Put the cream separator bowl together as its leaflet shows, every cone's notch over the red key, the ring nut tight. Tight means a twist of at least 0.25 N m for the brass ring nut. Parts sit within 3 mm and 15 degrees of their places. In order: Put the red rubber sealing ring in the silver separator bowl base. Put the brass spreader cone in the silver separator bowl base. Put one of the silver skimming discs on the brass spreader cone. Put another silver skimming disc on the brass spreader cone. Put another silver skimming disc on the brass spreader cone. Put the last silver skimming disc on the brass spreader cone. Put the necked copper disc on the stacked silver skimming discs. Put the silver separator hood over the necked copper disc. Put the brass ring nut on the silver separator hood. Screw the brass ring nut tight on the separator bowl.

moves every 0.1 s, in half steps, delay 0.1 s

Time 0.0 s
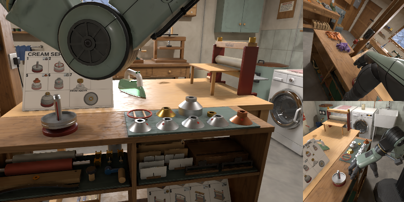C517 R399500358500600500441500581115t519487648i527625649m505626650r484626645e483501329

hold
R507504509
R517508519
R532516535500498500500
R547526554500496500500
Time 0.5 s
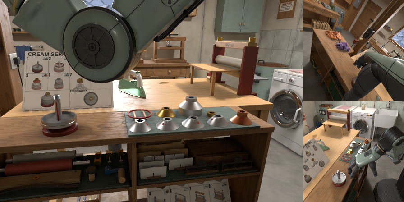C517 R401502361500600500441500581115t519487648i527625649m505626650r484626645e484502330

R558532567500494500500
R564534573500492500500
R566534574500490500500
R566536574500488500500
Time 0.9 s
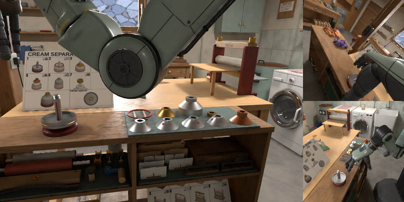C517 R414509376500600500437499577115t519487648i527625649m505626650r484626645e495510337

R564536573498488499500
R564534573500490500500
R566534574500490500500
R564536573500488500500
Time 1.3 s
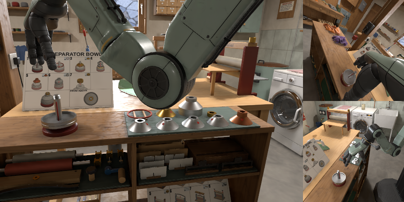C517 R431518394500600500429500571115t519487648i527625649m505626650r484626645e511519345

R564536573501488498500
R564534573501490498500
R563534574500490500500
R566536574500490500500
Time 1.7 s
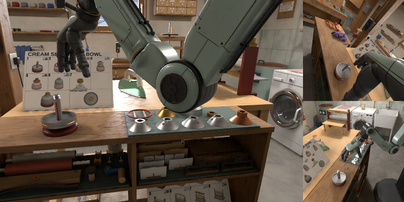C517 R443524408500600500424500565115t519487648i527625649m505626650r484626645e519521349

R566534574500490500500
R564536573500488500500
R564536573500488500500
R564534573502490501500
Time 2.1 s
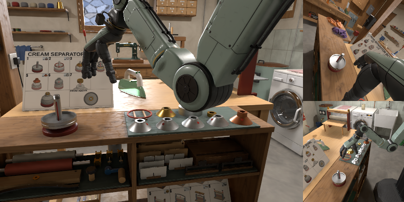C517 R458532425500600499418500557115t519487648i527625649m505626650r484626645e528523355

R564534573502490501500
R564534573501490498500
R566534574501490498500
R564536573500488500500
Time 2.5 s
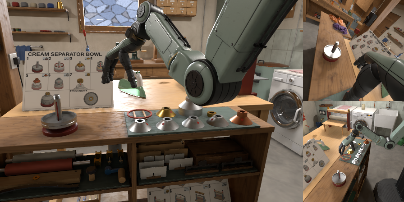C517 R474541443500600500413500549115t519487648i527625649m505626650r484626645e536521363

R560544568500488500500
R556556563502490501500
R545572550503492499500
R531584534503494499500
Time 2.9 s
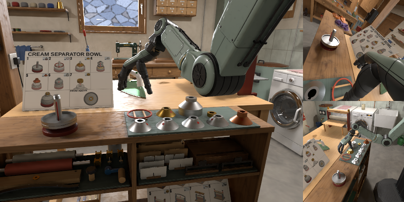C517 R486554457500600499409500542115t519487648i527625649m505626650r484626645e541519370

R517580519
R508566507500498500500
R502542501
R500518500
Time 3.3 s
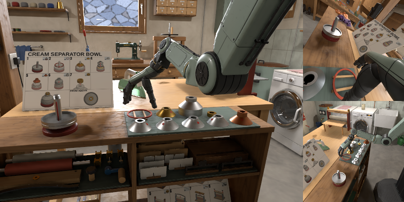C517 R489568459500600499408501540115t519487648i527625649m505626650r484626645e542519370

R498506499
hold
hold
hold
hold
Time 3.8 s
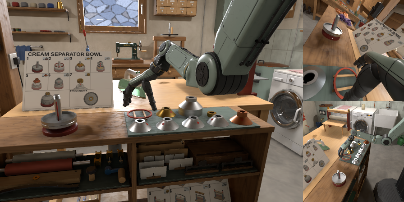C517 R489569459500600499408500540115t519487648i527625649m505626650r484626645e542519370

hold
R501500498503500499500
hold
hold
hold
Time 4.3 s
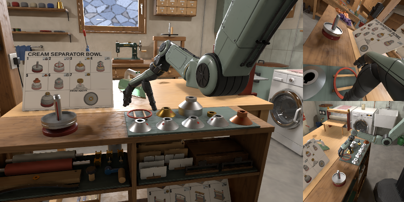C517 R489569459500600501408500540115t519487648i527625649m505626650r484626645e543519369

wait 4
R500500500500502500500
hold
hold
hold
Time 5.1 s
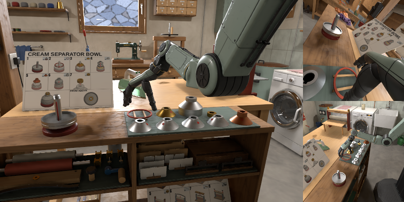C517 R489569459500600501409500540115t519487648i527625649m505626650r484626645e543519369

hold
R498500499
R498500499499500502500
hold
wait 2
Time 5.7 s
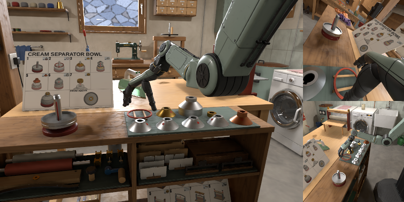C517 R489569459500600500409500540115t519487648i527625649m505626650r484626645e543519369

R500500500
R500500500498500499500
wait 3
R502500501
hold
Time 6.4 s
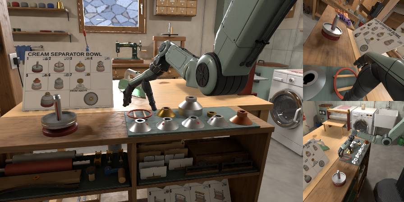C517 R489569459500600499409500540115t519487648i527625649m505626650r484626645e542519370

hold
hold
R504510498501498498500
R509520496
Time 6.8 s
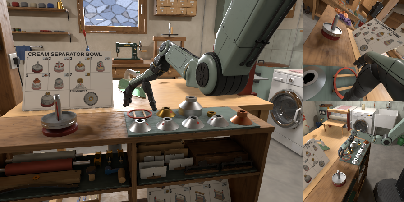C517 R489569459500600500408500540115t519487648i527625649m505626650r484626645e543519370

R511524497
R508524498502500501500
R503520499
R500514500
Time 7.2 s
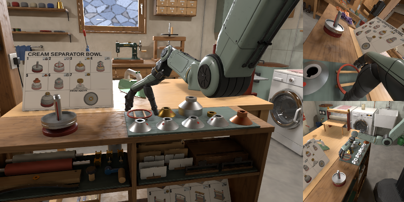C517 R491575459500600500408500540115t519487648i527625649m505626650r484626645e543520368

R500506500
hold
hold
Rt501499499i500502499
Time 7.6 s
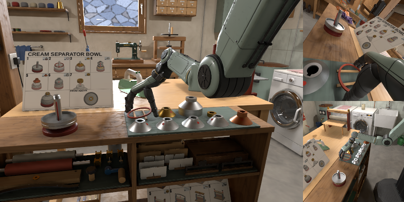C517 R491576459500600501408500540115t519487648i527625649m505626650r484626645e544520368

Rt501500500i501499500
Rt502512503i502495502
Rt500510503i502495502
Rt500512503i502495502
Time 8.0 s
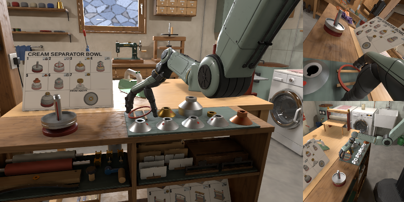C517 R491576459500600501408500540111t521493649i529621651m505626650r484626645e544520368

Rt500512502i502495502
Rt500512502i502494501
Ri502494501
Ri502497501
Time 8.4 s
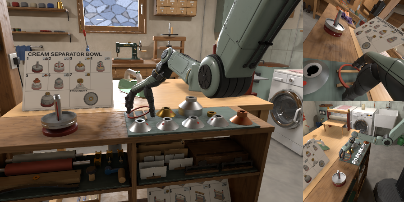C517 R491576459500600501408500540096t521504652i531614652m505626650r484626645e544520368

Rt500503500i501504499
Rt501504500i501502499
Rt501505501
hold
R500500500t500501500i500501500
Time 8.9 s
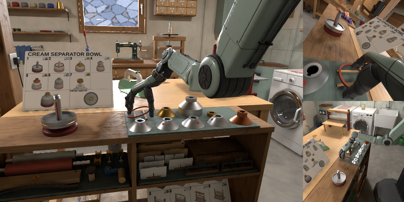C517 R491576459500600501408500540092t521507652i532610653m505626650r484626645e544520368

R500498500t500501500
R499496502t499498499i500503499
R499494502t499497500i500503499
R500494500t500497500
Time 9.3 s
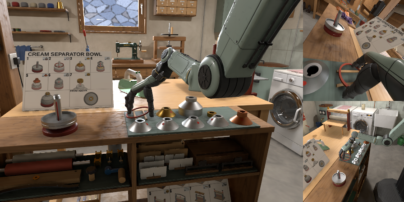C517 R491575459500600501408500540091t521507652i532609653m505626650r484626645e544520368

R498492499t500494499i500507499
R496492500t500492498i499510498
R494492503t499489498i498511497
R492492505t499490498i497509498
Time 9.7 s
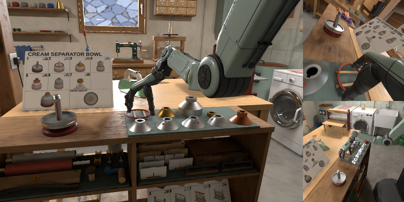C517 R491574459500600501408500540099t520501651i532613653m505626650r484626645e543520368

R491492504t500491498i497508498
R492492502t500494498i498507498
R492494502t500496499i499504499
Rt500497499
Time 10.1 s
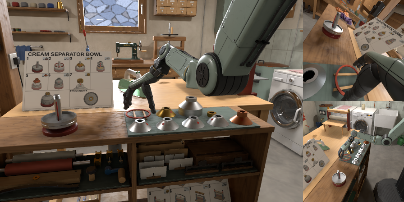C517 R489572460500600500408500540115t520490648i528622650m505626650r484626645e542519370

hold
hold
hold
Ri500502499
hold
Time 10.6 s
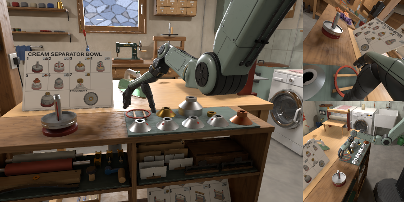C517 R488572460500600501408500540115t520487647i528623650m505626650r484626645e542519370

hold
hold
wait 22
R499512502
R497524501497500501500
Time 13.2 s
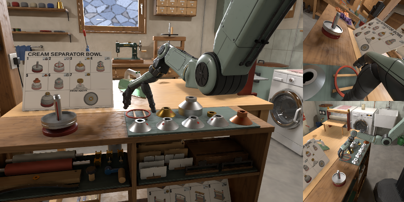C517 R488572460500600501408500540115t520487647i527620651m505626650r484626645e542519370

R498524499
R499518502
R500510500
hold
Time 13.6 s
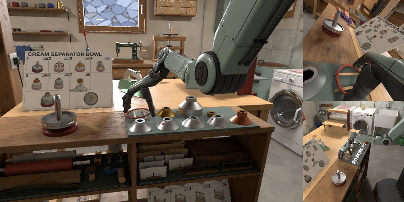C517 R488577460500600499408500540115t520487647i527620651m505626650r484626645e542518371

hold
Rt501502500i500502499
Rt502512503i501498501
Rt501510503i502495502
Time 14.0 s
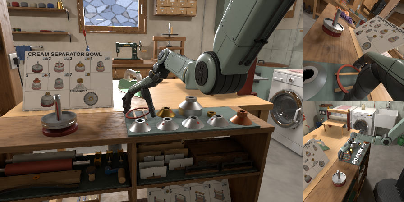C517 R488577460500600499408500540114t520489648i527619651m505626650r484626645e542518371

Rt500511502i500502499
Rt499513502i499502499
Rt499512502i499500500
Rt500508502i500498501
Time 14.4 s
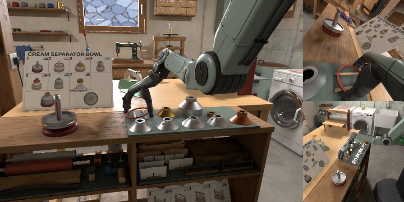C517 R488577460500600499408500540105t520498650i528620651m505626650r484626645e542519371

Rt501505501i500496501
hold
Rt501503500
hold
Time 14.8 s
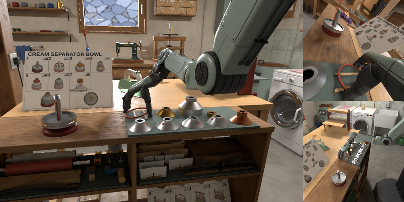C517 R488577460500600500408500540103t520502651i528621651m505626650r484626645e542519370

hold
R500502500
R500498500
R500486500
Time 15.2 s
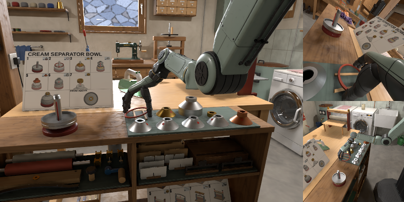C517 R488576460500600500408500540102t521502651i528620651m505626650r484626645e542519371

R500472500t500503500i500497501
R500452500t500504500
R498434499500502500500
R500516500500500500500
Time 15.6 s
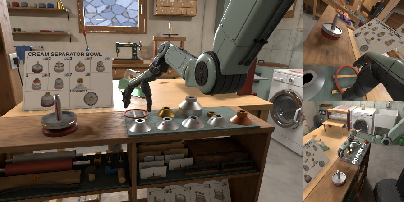C517 R488566460500600500408500540096t521506651i528617652m505626650r484626645e542518371

hold
hold
hold
hold
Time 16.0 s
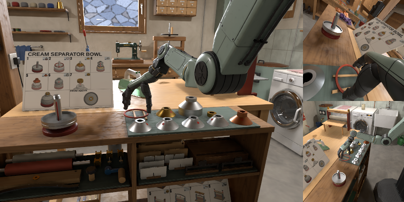C517 R488572460500600500408500540095t521507651i528617652m505626650r484626645e542518371

Rt499491499i499503499
hold
Rt499492499
Rt499493499
